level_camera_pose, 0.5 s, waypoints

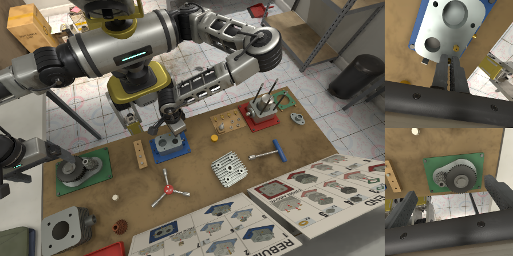R -409 511 132, 0 100 0, -88 0 -47, 110. L -73 659 318, 0 100 0, -56 0 83, 6. Base. Camera 736, 0 89 45, 100 1 0
R398628283500600500412500453110 L482665330500600500444500583006 B500500500

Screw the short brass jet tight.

L482665330500600500454500589013
